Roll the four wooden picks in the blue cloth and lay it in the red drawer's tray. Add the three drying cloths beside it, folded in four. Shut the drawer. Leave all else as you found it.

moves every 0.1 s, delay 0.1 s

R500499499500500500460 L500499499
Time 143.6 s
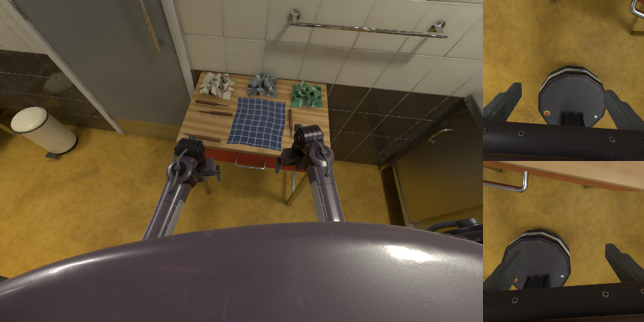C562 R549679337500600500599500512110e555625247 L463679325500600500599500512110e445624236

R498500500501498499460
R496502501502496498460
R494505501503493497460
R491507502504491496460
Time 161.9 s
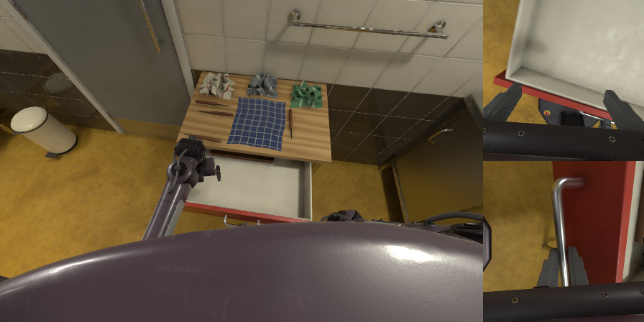C562 R504719289508576564510435576012e561621267 L463679325500600500599500512110e445624236

R502498492
R501498492
R501498492
R501498492
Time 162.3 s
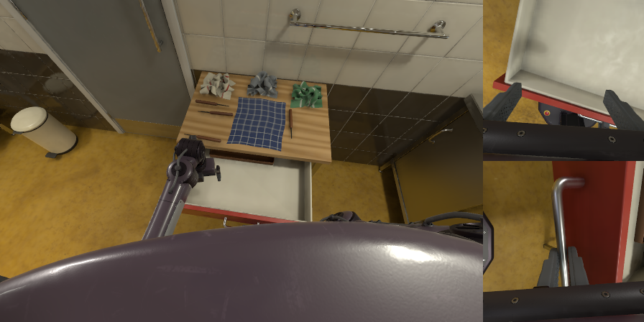C562 R504719287508576564510435576012e561621267 L463679325500600500599500512110e445624236

R501498492
R502498492
R501498492
R501498492
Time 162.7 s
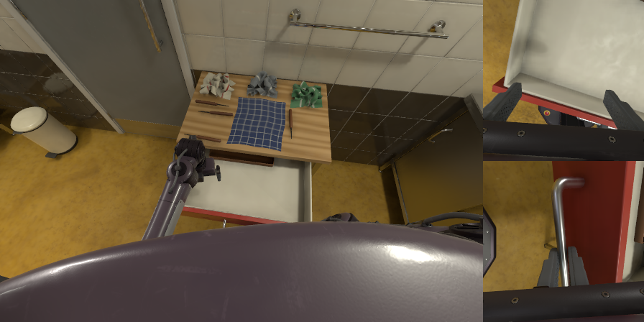C562 R503719285508576564510435576012e560622266 L463679325500600500599500512110e445624236

R501498492
R501498492
R501498492
R501498492
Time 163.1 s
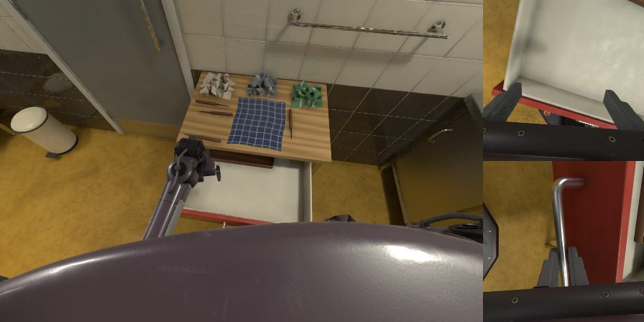C562 R503719282508576564510435575012e559622265 L463679325500600500599500512110e445624236

R501498491
R501499491
R501499492
R502499492
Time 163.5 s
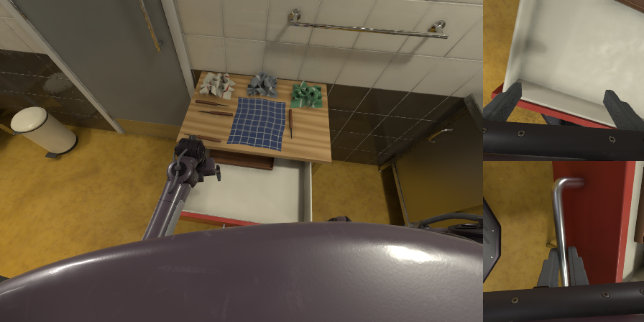C562 R502719280508576564510435575012e558622264 L463679325500600500599500512110e445624236

R502499492
R501499492
R501499492
R501499491
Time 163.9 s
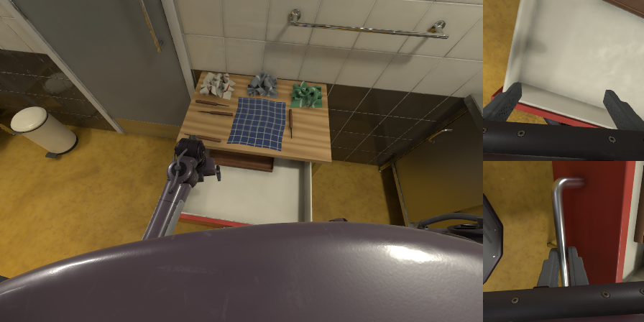C562 R502719277508576564510435575012e557623263 L463679325500600500599500512110e445624236

R501499492
R502499492
R502499492
R502499492
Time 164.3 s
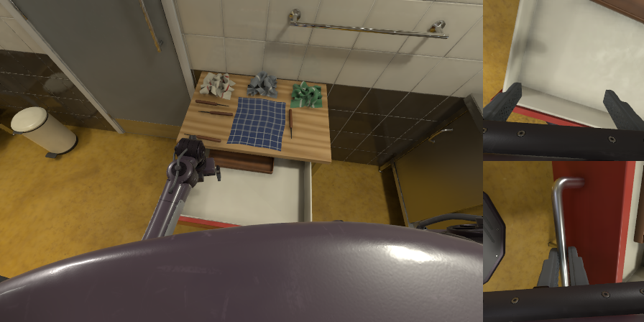C562 R502719275508576564510435575012e556623261 L463679325500600500599500512110e445624236

R501499492
R501499491
R501499491
R501499492
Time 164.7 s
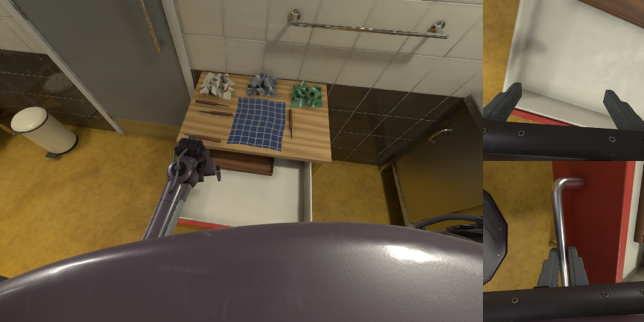C562 R501719272508576565510435575012e554623260 L463679325500600500599500512110e445624236

R502499492
R502499492
R501499491
R501499489
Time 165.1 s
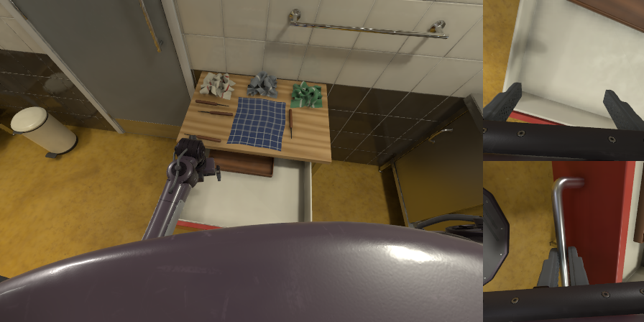C562 R501719271508576565510435575012e554623259 L463679325500600500599500512110e445624236

R501499486499501499500
R501499499500500500500
hold
hold
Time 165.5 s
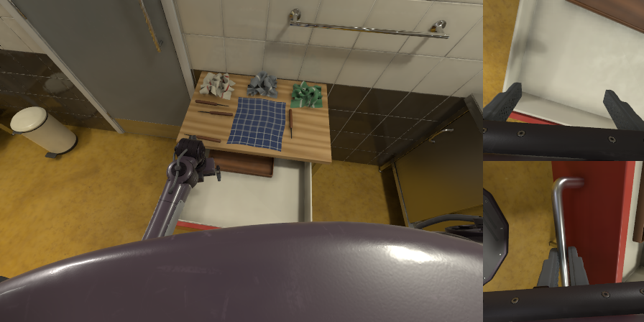C562 R501719271508576565510435575012e554623259 L463679325500600500599500512110e445624236

hold
hold
R500500500
hold
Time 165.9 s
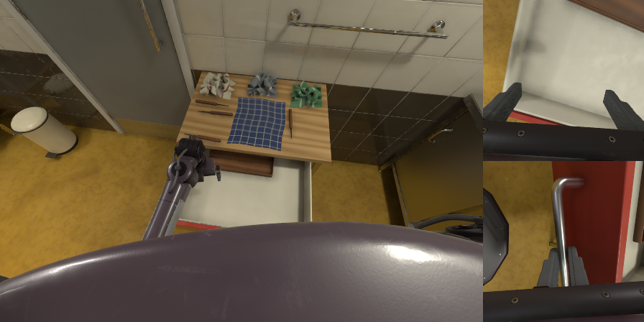C562 R501719271508576565510435575012e554623259 L463679325500600500599500512110e445624236

hold
hold
hold
hold
hold
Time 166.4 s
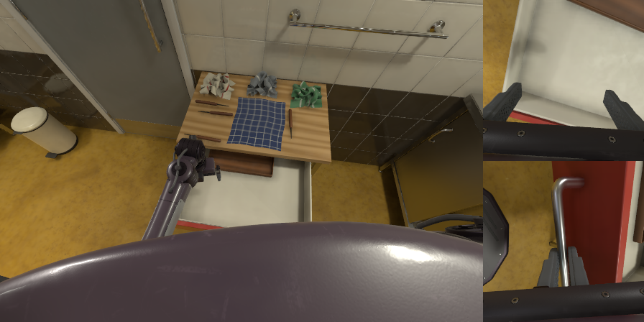C562 R501719271508576565510435575012e553623260 L463679325500600500599500512110e445624237

hold
R500500500500500500523
hold
hold
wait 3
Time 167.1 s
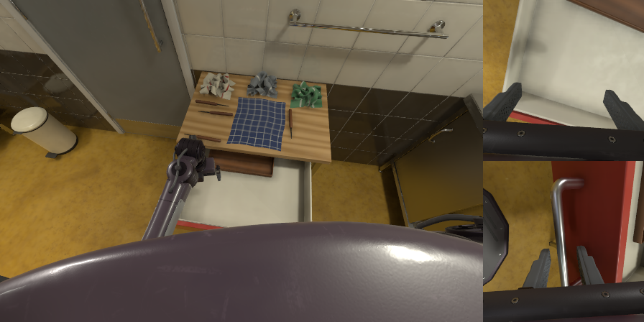C562 R501719272508576565510435575035e554623260 L463679325500600500599500512110e445624237

hold
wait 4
Le504500502
hold
hold
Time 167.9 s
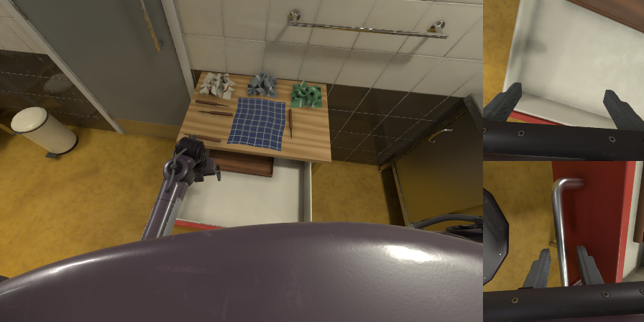C562 R501719271508576565510435575035e554623260 L463679325500600500599500512110e446624237

Le505499505
R500499499e499499506
Re498497515
Re497495520
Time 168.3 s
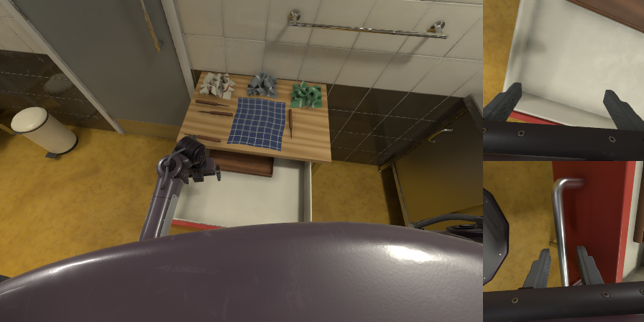C562 R501719271508576565510435575035e553623261 L463679325500600500599500512110e447624238

Re497494520
Re498494519
Re498494517
Re498494515
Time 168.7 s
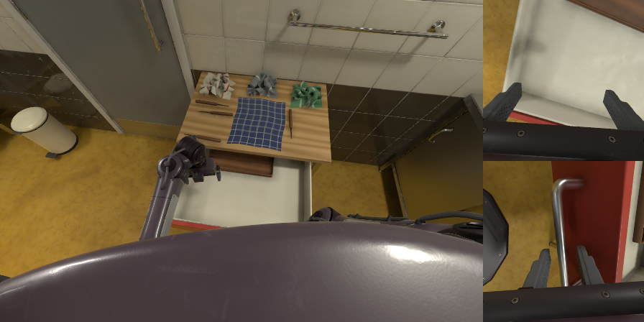C562 R501719271508575565510434575035e551620271 L463679325500600500599500512110e447624238

Re498495513
Re498496512
Re498496510
Re497496508
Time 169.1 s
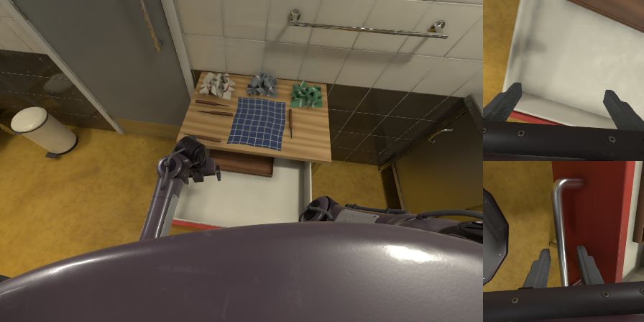C562 R501719271508575565510434575035e550618276 L463679325500600500599500512110e447624238

Re496496507
hold
Re495497505 L500499499500500500460
R501497496 L500499499500502500460
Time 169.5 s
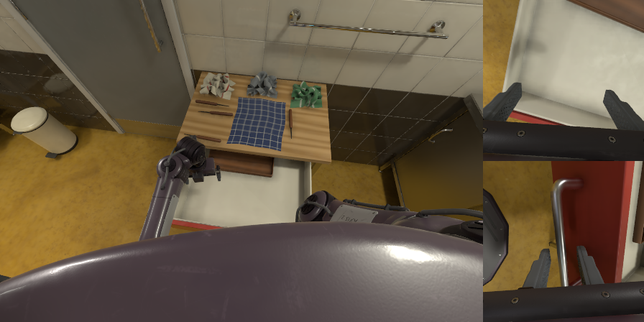C562 R501719271508576565510435575035e548617278 L463679325500600500599500512110e447624238

R500491491 L500499499500504500460
R500484485 L500498497500507500500
R499478481 L501497496500510500460
R502473482498502501500 L501497496500513500462
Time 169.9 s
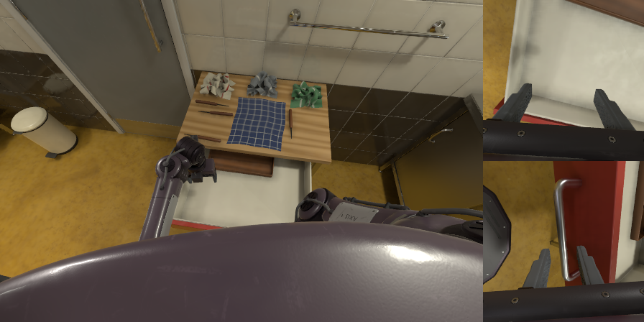C562 R501712265508576565510435575035e548616279 L463678324500600500600500502070e448624237

R508469488494504503500 L500497496500514500500
R514468496491506505500 L500497496500515500500
R518470503489508506500 L500497496500515500500
R520471507487509507500 L500496496500515500500
